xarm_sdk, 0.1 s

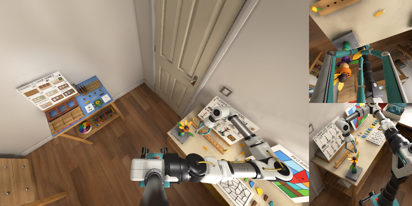R 273 -381 243, -26 23 -94, -95 11 29, 14, tips 0 -16 199, 6 3 196, -15 10 199. Base. Camera 49 -11 1156, 49 1 -87, 2 -100 -1
arm.set_servo_cartesian([273.5, -380.8, 242.9, 163.0, 10.9, -99.6])
arm.set_gripper_position(70)
arm.move_thumb(0.0, -15.9, 198.8)
arm.move_index(5.9, 3.5, 196.3)
arm.move_middle(-15.1, 9.8, 198.8)
base.move(0.0, 0.0, 0.0)

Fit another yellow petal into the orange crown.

arm.set_servo_cartesian([274.9, -335.8, 295.9, 170.8, 14.4, -73.6])
arm.set_gripper_position(2)
arm.move_thumb(0.0, -10.0, 197.0)
arm.move_index(6.3, 3.6, 196.6)
arm.move_middle(-8.9, 1.8, 195.9)
base.move(0.1, -0.1, 0.0)
